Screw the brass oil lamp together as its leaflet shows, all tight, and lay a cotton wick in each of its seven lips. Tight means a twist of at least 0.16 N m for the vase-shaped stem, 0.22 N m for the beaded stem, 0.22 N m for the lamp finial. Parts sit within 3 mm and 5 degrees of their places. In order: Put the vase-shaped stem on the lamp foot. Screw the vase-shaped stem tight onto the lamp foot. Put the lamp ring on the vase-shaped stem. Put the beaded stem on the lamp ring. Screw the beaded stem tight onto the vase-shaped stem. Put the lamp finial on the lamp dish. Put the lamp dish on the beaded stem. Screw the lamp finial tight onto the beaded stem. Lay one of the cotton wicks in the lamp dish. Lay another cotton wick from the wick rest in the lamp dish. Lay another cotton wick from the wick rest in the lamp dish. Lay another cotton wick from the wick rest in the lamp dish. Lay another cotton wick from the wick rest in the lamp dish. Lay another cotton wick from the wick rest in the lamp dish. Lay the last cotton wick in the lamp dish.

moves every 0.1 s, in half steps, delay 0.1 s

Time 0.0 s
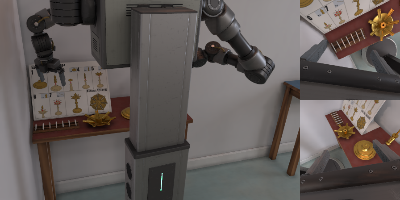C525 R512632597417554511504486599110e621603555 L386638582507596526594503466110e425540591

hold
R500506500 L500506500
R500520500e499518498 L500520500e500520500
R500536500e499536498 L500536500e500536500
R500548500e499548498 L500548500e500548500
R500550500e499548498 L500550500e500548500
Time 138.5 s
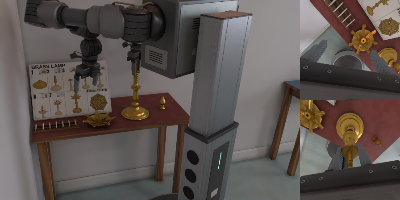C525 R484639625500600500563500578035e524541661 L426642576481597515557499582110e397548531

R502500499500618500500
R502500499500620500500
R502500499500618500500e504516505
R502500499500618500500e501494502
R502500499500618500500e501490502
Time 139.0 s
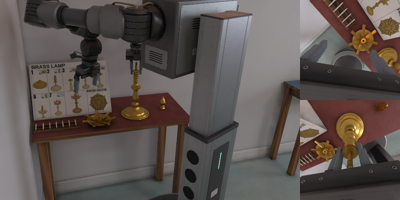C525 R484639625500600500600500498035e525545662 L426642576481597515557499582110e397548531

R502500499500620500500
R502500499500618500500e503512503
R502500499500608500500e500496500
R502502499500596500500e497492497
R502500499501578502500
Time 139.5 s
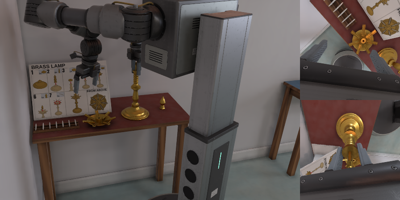C525 R484639625500600500547500412035e524544662 L426642576481597515557499582110e397548531

R502500499500562500500
R502500499500548500500
R500500500500538500500
R500500500500530500500
R500500500500526500500
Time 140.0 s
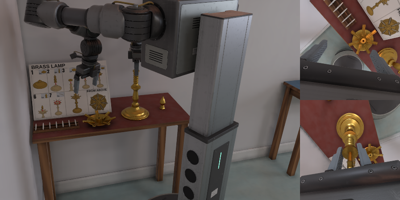C525 R484639625500600500507500400035e525545663 L426642576481597515557499582110e397548531

R500500500500524500500
R500500500500520500500
R500500500500518500500
R500500500500516500500
R500500500501514502500
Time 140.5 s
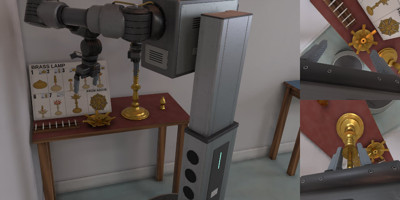C525 R484639625501600500490500401035e525546663 L426642576481597515557499582110e397548531

R500500500501512502500
hold
hold
hold
R500500500500512500500
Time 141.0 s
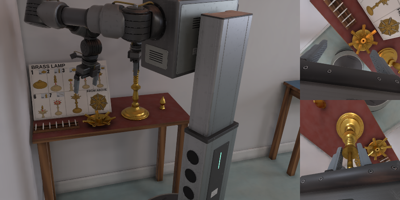C525 R484639625500600500483500401035e525547663 L426642576481597515557499582110e397548531

R500500500500520500500
R500500500500526500500e500500500
R500500500500524500500
R500500500500520500500
R500500500500516500500
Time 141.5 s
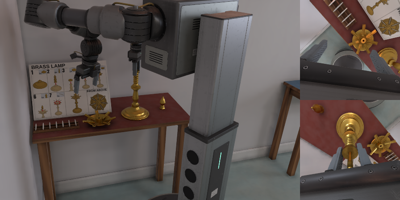C525 R484639625500600500469500405035e525547663 L426642576481597515557499582110e397548531

R500500500500514500500e497492497
R502500499500510500500
hold
hold
R500500500500504500500
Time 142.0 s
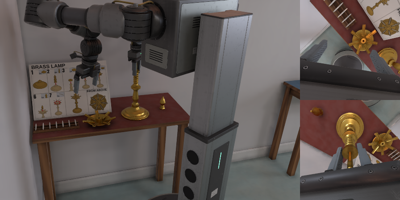C525 R484639625500600500463500407035e525546663 L426642576481597515557499582110e397548531

hold
hold
R500500500500504500525
hold
hold
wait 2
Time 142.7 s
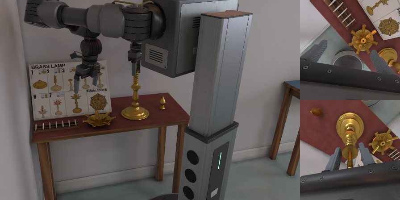C525 R484639625500600500461500408052e525546663 L426642576481597515557499582110e397548531

hold
hold
hold
R502474499
R502444499e503440497
R507412495e508402493
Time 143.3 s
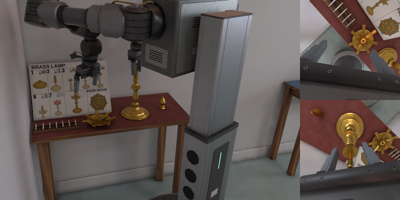C525 R484636625500600500461500408060e525545663 L426642576481597515557499582110e397548531

R520400491500496500500e519398495
R542422487499478498500
R560462491499454498500
R573506501499432498500
R575532513500420500500
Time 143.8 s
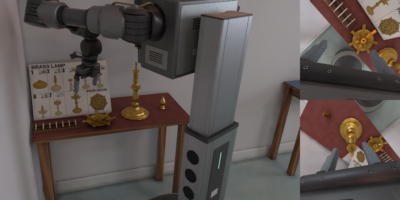C525 R495620623500600500487500401060e532527665 L426642576481597515557499582110e397548531

R571550521499412498500
R560554525499408498500
R550556526500408500500e538540529
R546556528500406500500e537538525
R540558528500406500500
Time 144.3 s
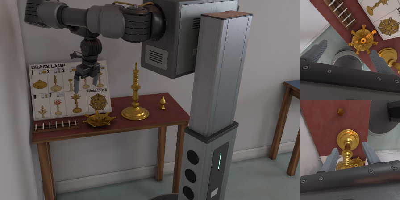C525 R509632629500600500554500416060e541535671 L426642576481597515557499582110e397548531

R536558529500408500500
R533560531502408499500
R530560529502406499500
R527562528500408500500
R526566529500408500500
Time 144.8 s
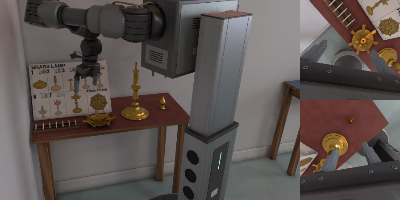C525 R518648636501600500599499487060e551549677 L426642576481597515557499582110e397548531

R524570530501408502500
R521574528501408502500
R520580527500410500500
R517584524500414500500
R513574519501430502500
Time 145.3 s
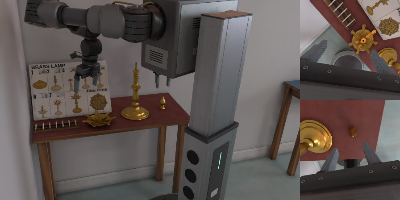C525 R522665643501600500584499554060e558560678 L426642576481597515557499582110e397548531

R510558516501448502500
R505534509501472502500e501516497
hold
hold
R500498500500500500500
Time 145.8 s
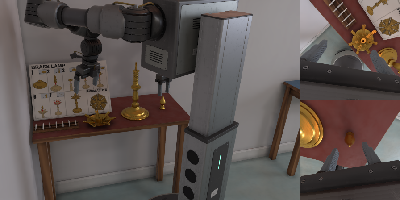C525 R524676645500600500564500577060e559567678 L426642576481597515557499582110e397548531

hold
hold
R500518500e505522496
R500538500e512546491
R500554500e509554488
R499556503e502548487
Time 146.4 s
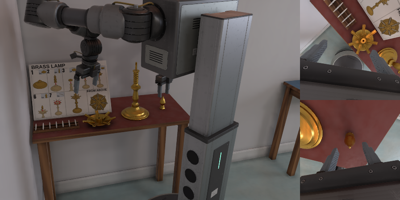C525 R524679645500600500564500577060e561571677 L426642576481597515557499582110e397548531

R498556501
R500554500
R500544500
R500530500
R500514500
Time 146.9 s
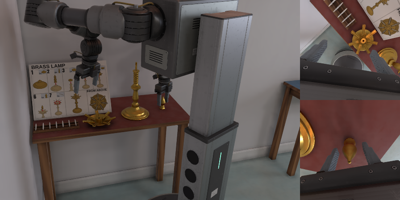C525 R524693646500600500564500577060e560582674 L426642576481597515557499582110e397548531

hold
hold
R500500500500500500460
R500500500500500500460
R500500500500500500460
hold
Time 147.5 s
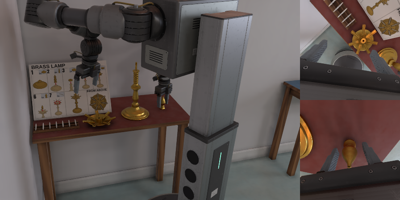C525 R524694646500600500564500577059e561583674 L426642576481597515557499582110e397548531

R500500500500500500460
R500500500500500500466
hold
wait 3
R500482500 L514522514500508500460
R501462502503494501500 L531546531503516501460
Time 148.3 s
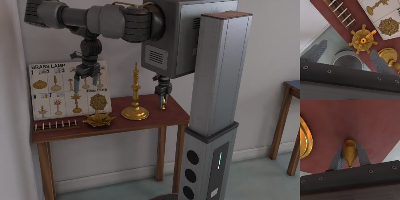C525 R524694645500600500564500577033e560583674 L426642576481597515557499582110e397548531

R504432516507476502500 L546582551503532503460e523568551
R511414530512454504500 L551604562504544505460e532586552
R518408549517438505500e544434527 L546622566507550506460e533600537
R525412561522426503500e560438525 L533626562507550508469e531602521
R527422573526422501500e563440522 L516610550507540508500e524582506
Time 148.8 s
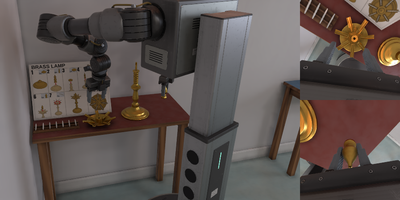C525 R527674654495599510529492595033e569568679 L437668591484596525583499556055e405570543

R527428580527420499500e575446517 L503584533507528506500
R529440585526424497500e586462509 L497548516
R530450587526434495500 L498518505
R523472575519450495500
R517490558515466495500
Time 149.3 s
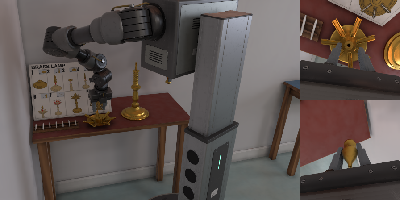C525 R534661675487596526471472591033e587558682 L438680596485594529589500546042e407578543

R507500531508482497500
hold
hold
hold
hold
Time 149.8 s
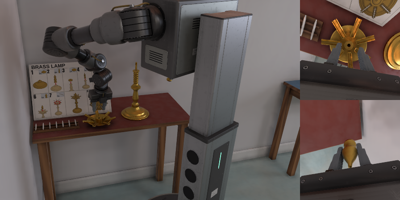C525 R535661679486595528464469588033e590558682 L437680596485594529589500546042e407578543

hold
hold
R497498499
hold
R499498498
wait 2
L500514500
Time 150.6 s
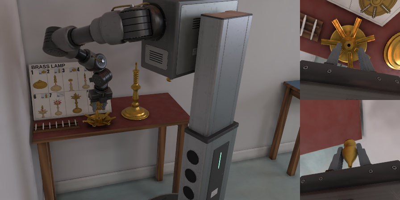C525 R534661678486595528464469588033e590558682 L437680596485594529589500546042e407578543

L498528501
L498538501
L498538501
L500538500
L499536503
